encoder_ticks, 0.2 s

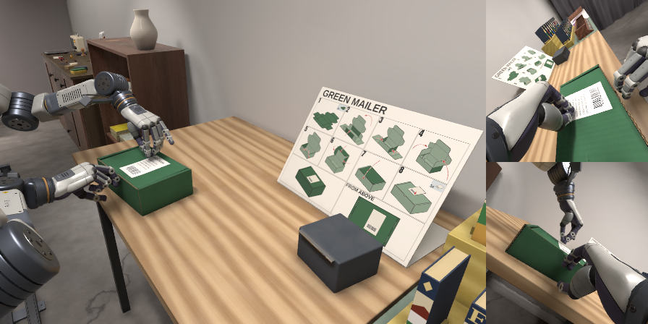R joints 24 43 -90 126 -56 -83 94, 404 -97 847, 67 4 -74, 74 5 67, 30, tips 15 24 124, 24 69 125, 6 70 125, -10 40 66, -21 39 60. L joints 43 15 -47 90 63 -64 -27, 542 -64 901, 5 -20 -98, -27 94 -21, 0, tips 14 -42 122, 22 -51 126, 4 -50 126, -13 -51 122, -28 -104 102. Torso joints 713. Base. Camera 209 -900 1293, 56 70 -44, 78 -63 0
2318,2533,1021,3486,1410,1102,3123,30,15,24,124,24,69,125,6,70,125,-10,40,66,-21,39,60,2537,2222,1509,3077,2769,1314,1745,0,14,-42,122,22,-51,126,4,-50,126,-13,-51,122,-28,-104,102,713,0,0,2048

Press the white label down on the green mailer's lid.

2318,2533,1021,3485,1410,1102,3123,30,15,24,124,24,69,126,6,70,126,-10,40,66,-21,39,59,2529,2223,1505,3070,2764,1324,1735,0,14,-42,122,21,-49,125,4,-49,125,-13,-52,122,-28,-104,103,713,0,0,2048
